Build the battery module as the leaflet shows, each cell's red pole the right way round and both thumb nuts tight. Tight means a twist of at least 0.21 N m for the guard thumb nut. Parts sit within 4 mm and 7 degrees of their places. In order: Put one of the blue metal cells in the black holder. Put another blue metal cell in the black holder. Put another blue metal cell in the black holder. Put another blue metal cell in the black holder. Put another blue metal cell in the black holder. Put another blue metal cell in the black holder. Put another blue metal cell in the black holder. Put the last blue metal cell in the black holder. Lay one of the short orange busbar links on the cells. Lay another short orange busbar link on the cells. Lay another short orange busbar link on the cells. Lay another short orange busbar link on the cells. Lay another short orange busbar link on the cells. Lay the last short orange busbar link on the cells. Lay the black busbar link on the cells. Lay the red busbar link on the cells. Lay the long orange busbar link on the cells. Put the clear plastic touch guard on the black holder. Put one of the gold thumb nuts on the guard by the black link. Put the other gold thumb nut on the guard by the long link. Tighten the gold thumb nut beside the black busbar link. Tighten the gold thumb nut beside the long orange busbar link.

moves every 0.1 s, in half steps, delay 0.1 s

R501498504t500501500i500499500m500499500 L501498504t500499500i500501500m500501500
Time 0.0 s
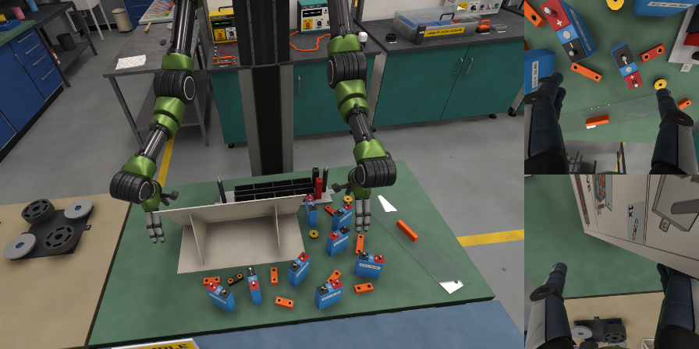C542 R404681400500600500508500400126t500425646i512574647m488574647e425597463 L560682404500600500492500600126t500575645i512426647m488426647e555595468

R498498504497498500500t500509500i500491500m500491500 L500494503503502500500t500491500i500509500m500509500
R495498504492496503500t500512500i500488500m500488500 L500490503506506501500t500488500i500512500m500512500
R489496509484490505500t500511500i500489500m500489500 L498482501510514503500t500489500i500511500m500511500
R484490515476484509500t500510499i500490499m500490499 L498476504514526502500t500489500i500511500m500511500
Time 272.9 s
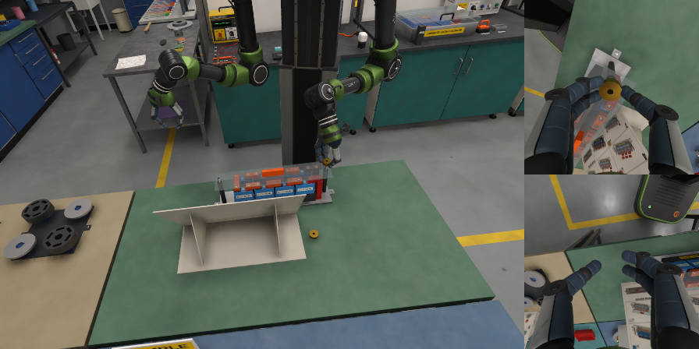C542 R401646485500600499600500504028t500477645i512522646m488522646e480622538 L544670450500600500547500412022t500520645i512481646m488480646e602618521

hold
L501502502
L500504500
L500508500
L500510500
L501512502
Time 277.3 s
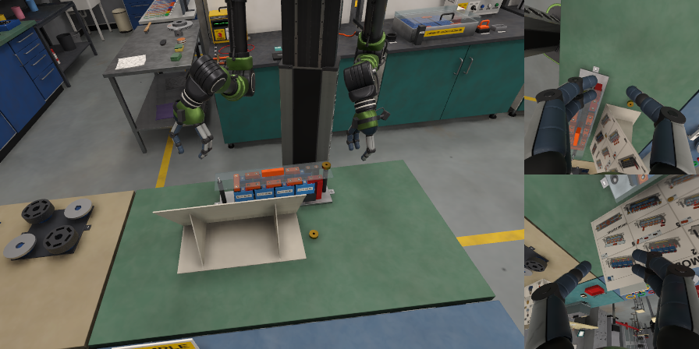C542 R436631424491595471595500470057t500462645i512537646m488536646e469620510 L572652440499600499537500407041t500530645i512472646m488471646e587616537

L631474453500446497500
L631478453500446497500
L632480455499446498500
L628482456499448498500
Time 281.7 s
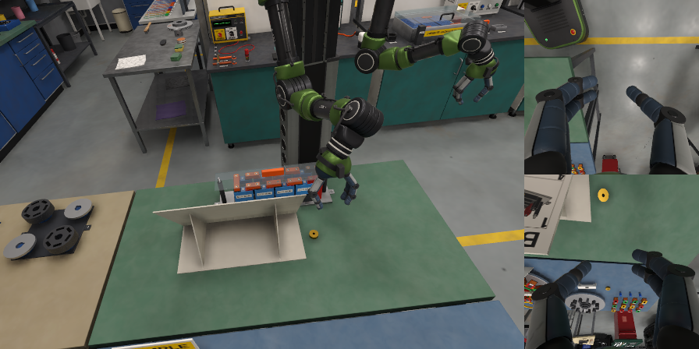C542 R537654384505599484596500528057t500462645i512537646m488536646e517615476 L678645499501600500600499500041t500530645i512472646m488471646e599622551

R494644528515500503500
R486642554517500505500
R482636570517500505500
R479628580515500506500
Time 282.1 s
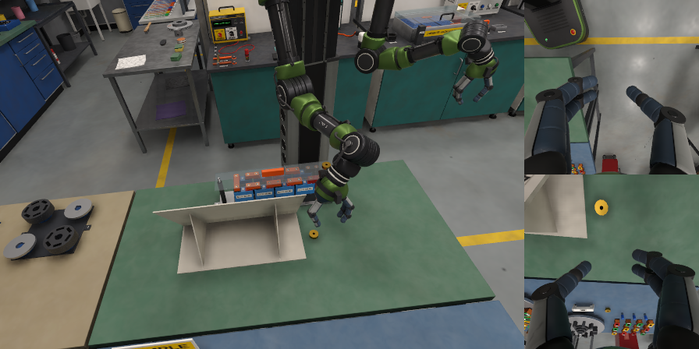C542 R536676389502600492596500528057t500462645i512537646m488536646e516616477 L678645499501600500600499500041t500530645i512472646m488471646e599622551

R479622577514500505500
R482608565511502504500
R487590545
R493564526506500501500
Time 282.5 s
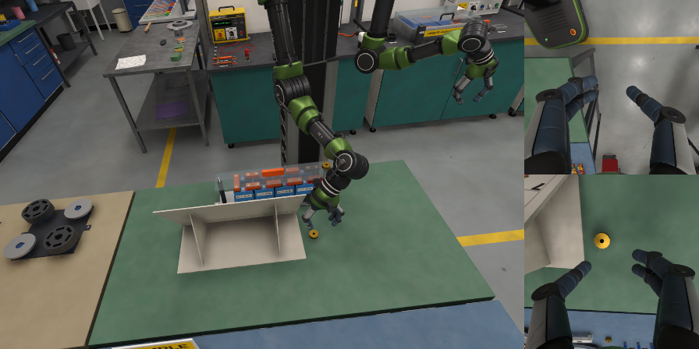C542 R533694400500600499596500527057t500462645i512537646m488536646e515617481 L678645500501600500600499500041t500530645i512472646m488471646e599622551

R495540514503500500500
hold
hold
hold
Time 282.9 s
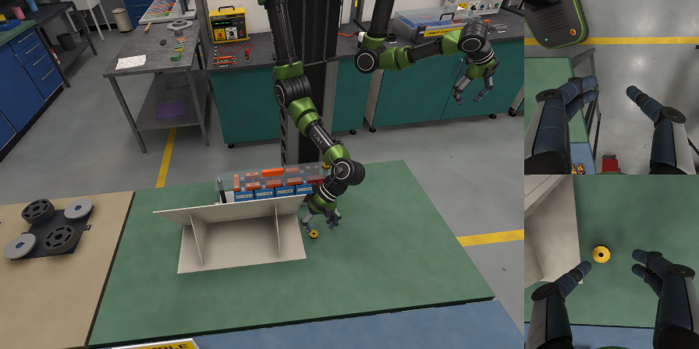C542 R533699401500600500596500527057t500462645i512537646m488536646e515617481 L678645499501600500600499500041t500530645i512472646m488471646e599622551

hold
R494506502
R490514500
R486526501
R483536501t500504500i500496500m500496500
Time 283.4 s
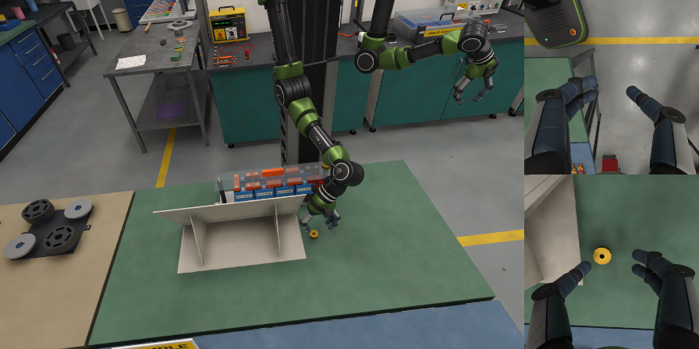C542 R532701401500600500596500527057t500462645i512537646m488536646e515617480 L678645499501600500600499500041t500530645i512472646m488471646e599622551

R486540501t500505500i500495500m500495500
R488538501
R494530502t500505500i500495500m500495500
R498520501t500505500i500495500m500495500
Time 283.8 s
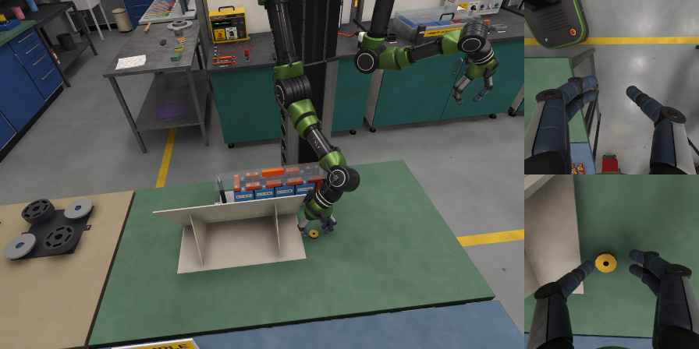C542 R530707401500600500596500527047t500467645i512532646m488532646e515616478 L678645499501600500600499500041t500530645i512472646m488471646e599622551

Rt500505500i500495500m500495500
Rt500505500i500495500m500495500
Rt500499500i500495500m500495500
Ri500496500m500496500
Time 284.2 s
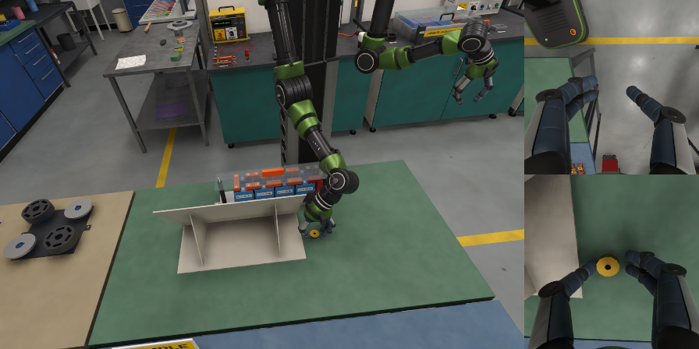C542 R530708401500600500596500527037t500472645i512526646m488526646e516616478 L678645499501600500600499500041t500530645i512472646m488471646e599622551

Ri500496500m500496500
Ri500496500m500496500
Ri500496500m500496500
Ri500496500m500496500
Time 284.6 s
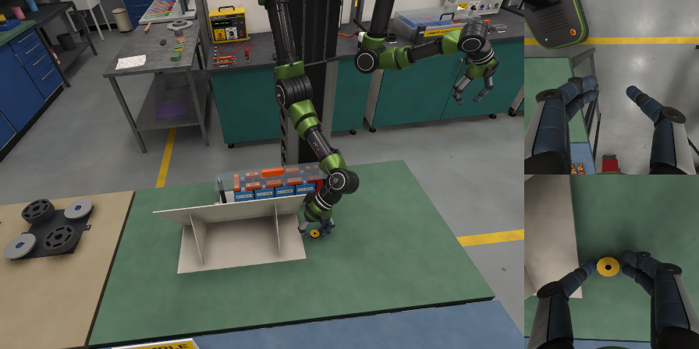C542 R530708401500600500596500527035t500469645i512521646m488521646e516616478 L678645499501600500600499500041t500530645i512472646m488471646e599622551

Ri500496500m500496500
Ri500496500m500496500
Ri500496500m500496500
Ri500496500m500496500
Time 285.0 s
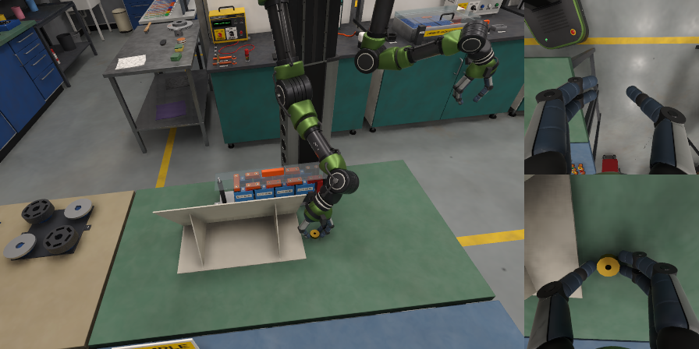C542 R530708401500600500596500527030t500469645i512517646m488517646e516616478 L678645499501600500600499500041t500530645i512472646m488471646e599622551

Ri500496500m500496500
Ri500496500m500495500
Ri500496500m500495500
Ri500496500m500495500
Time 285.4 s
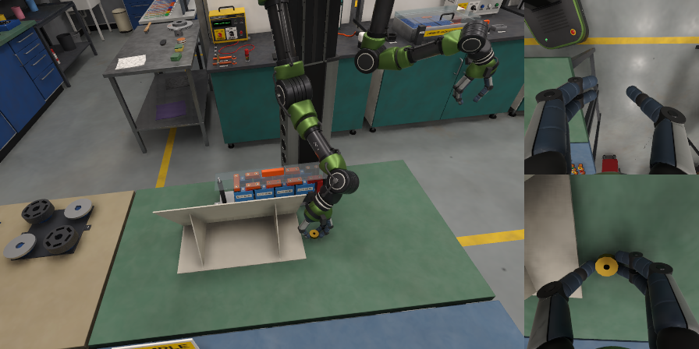C542 R530708401500600500596500527026t500469645i512512646m488513647e516616478 L678645499501600500600499500041t500530645i512472646m488471646e599622551

Ri500495500m500501500
Ri500495500
Rt500503500i500499500m500497499
Rt500509498i500495497m500492497
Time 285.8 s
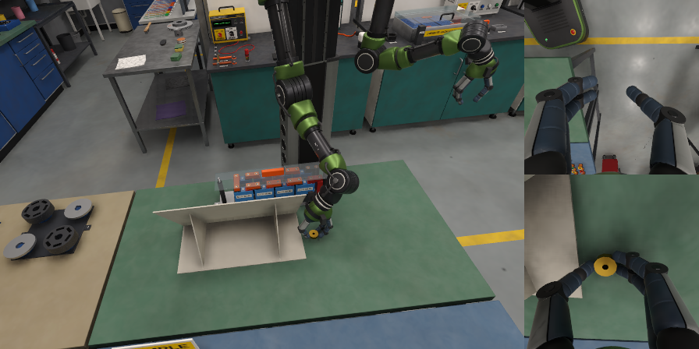C542 R530708401500600500596500527025t500469645i512510647m488512647e516616478 L678645499501600500600499500041t500530645i512472646m488471646e599622551

Rt500510498i500494497m500491497
Rt500508498i500495497m500494498
Rt500509498i500494497m500493497
Rt500511497i500493497m500491497
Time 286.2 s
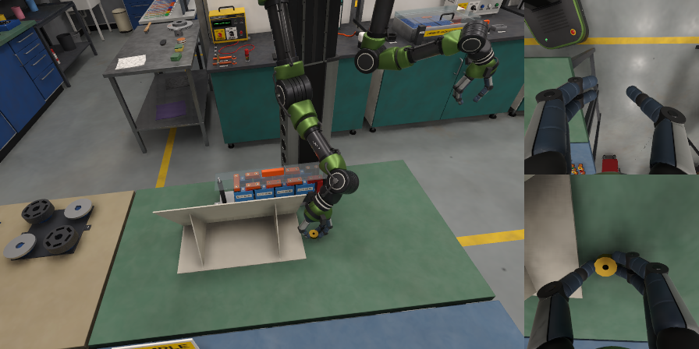C542 R530708401500600500596500527023t500470645i512509646m488510646e516616478 L678645499501600500600499500041t500530645i512472646m488471646e599622551

hold
Ri500492497
Rt500511497m500490496
Ri500491496
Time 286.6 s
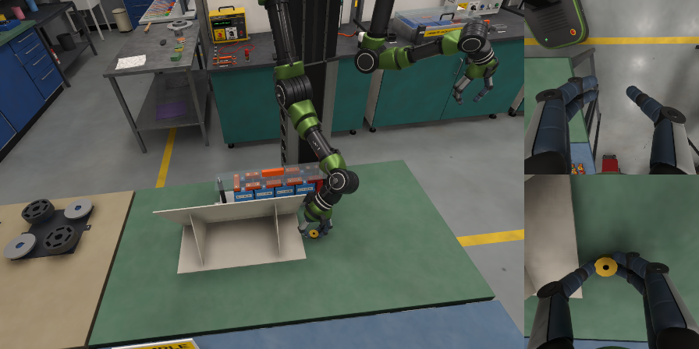C542 R530708401500600500596500527022t500471645i512509646m488510647e516616478 L678645499501600500600499500041t500530645i512472646m488471646e599622551

Rt500512497
hold
Ri500490496m500489495
hold
Rt500513497m500488495
hold
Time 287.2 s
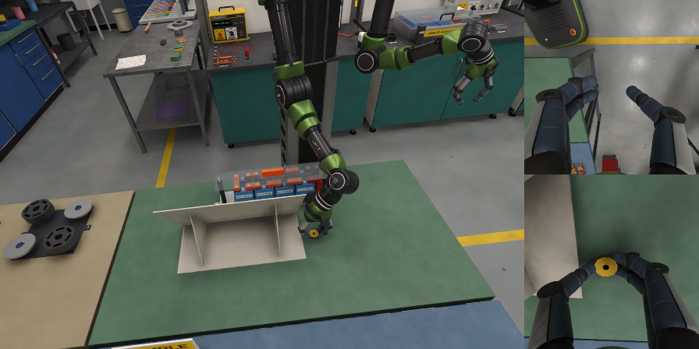C542 R530708401500600500596500527021t500471645i512509646m488510646e516616478 L678645499501600500600499500041t500530645i512472646m488471646e599622551

hold
R501490502t500514496i500489495
R507478505m500488495
R520456515498500504500m500487495
R535436528499498508500t500515496
R545418551498498514500
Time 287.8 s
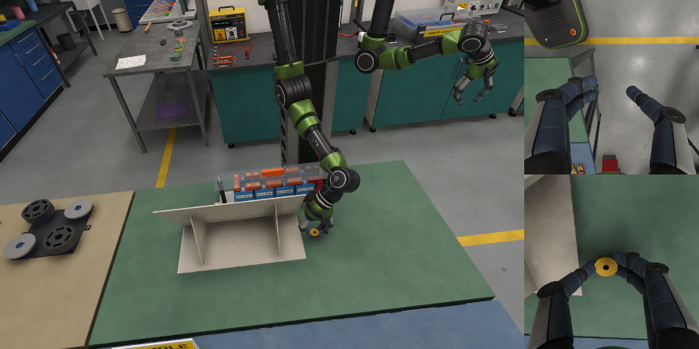C542 R532705402499600500596501527021t500471644i512509646m488510646e515617481 L678645499501600500600499500041t500530645i512472646m488471646e599622551

R547406570496498518500
R524404586496500518500
R493404592495502514500
R450410585497502510500
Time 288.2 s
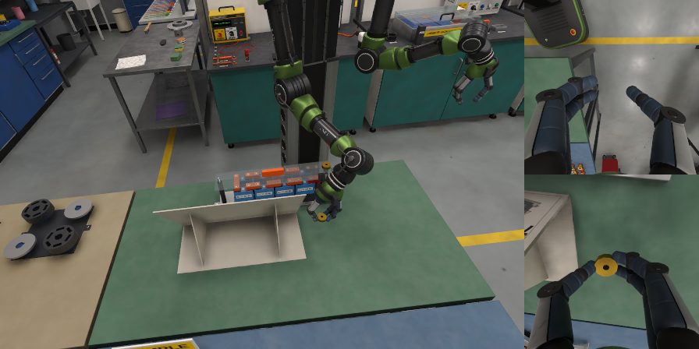C542 R537691412490599498596510528021t500471644i512509646m488510647e514620491 L678645499501600500600499500041t500530645i512472646m488471646e599622551

R413416573498502504500
R384426560
R367432548500502497500
R360438541502502496500
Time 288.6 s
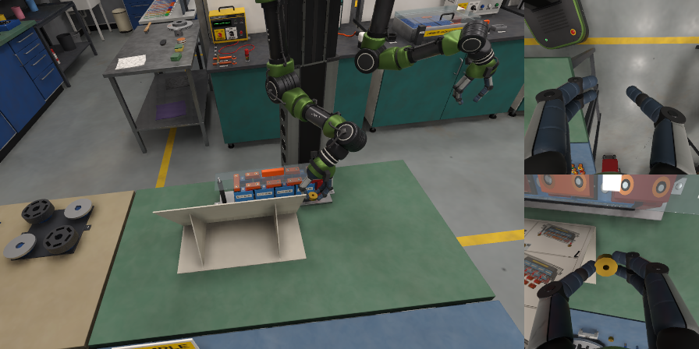C542 R525678422488599496595513527021t500471644i512509646m488510647e504623505 L678645500501600500600499500041t500530645i512472646m488471646e599622551

R356442537501500494500
R355446535501500494500
R355450535501500494500
R353452536503500495500
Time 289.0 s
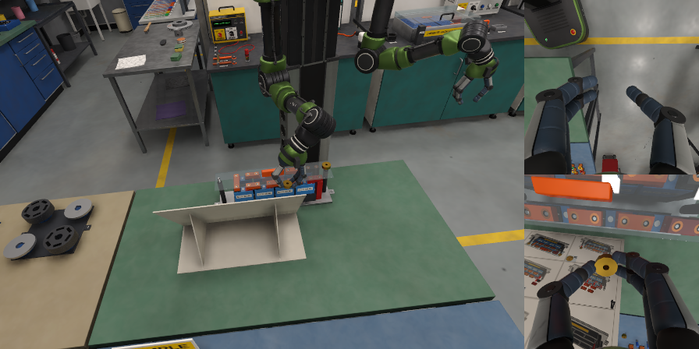C542 R504670428492600497596509527021t500471644i512509646m488510647e499622518 L678645499501600500600499500041t500530645i512472646m488471646e599622551

R353454536503500495500
R352456538503500495500
R352458538501500494500
R352462538501500494500
